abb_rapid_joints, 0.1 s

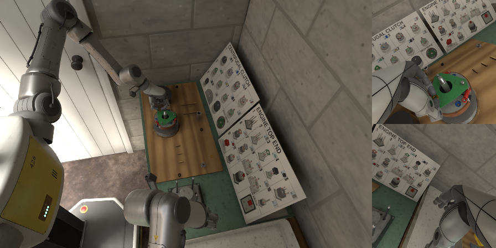R joints 79 53 -53 118 -118 96 -105, 553 -97 310, 0 0 -100, 100 0 0, 104, tips 9 -10 133, 25 112 135, 7 113 135, -11 113 131. L joints 25 108 -74 122 -5 -11 112, 452 479 118, 2 -15 -99, -100 -1 -2, 0, tips 18 -38 122, 19 -63 124, 7 -47 73, -11 -45 65. Torso joints 729. Base. Camera 511 -262 1041, 6 57 -82, 100 -7 2
T_ROB_R: MoveAbsJ [78.6,52.9,-53.2,117.6,-118.1,96.1,-105.1], vmax, fine, tool0;
T_ROB_R: g_MoveTo 103.7;
T_ROB_R: Set_thumb [8.8,-10.0,133.1];
T_ROB_R: Set_index [24.9,112.2,134.9];
T_ROB_R: Set_middle [6.5,112.7,135.3];
T_ROB_R: Set_ring [-11.4,113.1,131.3];
T_ROB_L: MoveAbsJ [24.5,108.4,-74.3,121.9,-5.2,-11.0,111.9], vmax, fine, tool0;
T_ROB_L: g_MoveTo 0.4;
T_ROB_L: Set_thumb [17.7,-38.4,121.8];
T_ROB_L: Set_index [18.7,-63.2,123.5];
T_ROB_L: Set_middle [6.8,-46.9,72.7];
T_ROB_L: Set_ring [-11.1,-44.7,64.8];
Set_torso [729.4];
Set_base [0.0,0.0,0.0];

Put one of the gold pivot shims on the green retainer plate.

T_ROB_R: MoveAbsJ [78.5,53.0,-53.1,117.7,-118.1,96.1,-105.1], vmax, fine, tool0;
T_ROB_L: MoveAbsJ [24.0,108.3,-74.0,121.4,-6.4,-10.3,113.1], vmax, fine, tool0;
T_ROB_L: g_MoveTo 0.0;
T_ROB_L: Set_thumb [17.7,-40.2,121.5];
T_ROB_L: Set_index [18.7,-60.4,122.3];
T_ROB_L: Set_middle [6.7,-47.1,72.7];
T_ROB_L: Set_ring [-11.2,-44.6,64.8];
